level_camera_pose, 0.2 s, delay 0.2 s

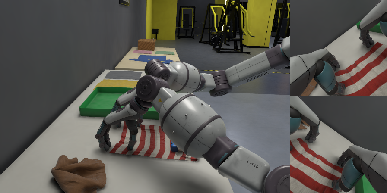R -61 445 967, 0 100 0, -100 0 2, 60, tips 21 18 153, 30 98 154, 6 98 154. L -82 445 781, -1 100 0, 99 1 -16, 59, tips 21 -18 153, 29 -98 155, 6 -98 155. Base. Camera 465, 1 32 95, 100 -2 0
R485611492500600500400500502060t500500500i500500500m500500500 L479611445499600500599501484059t500500500i500500500m500500500 B500500500

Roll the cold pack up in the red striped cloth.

R485612492501600500400501502048t500505500i500494500m500492500 L480612445499600500599501484047t500495500i500507500m500508500
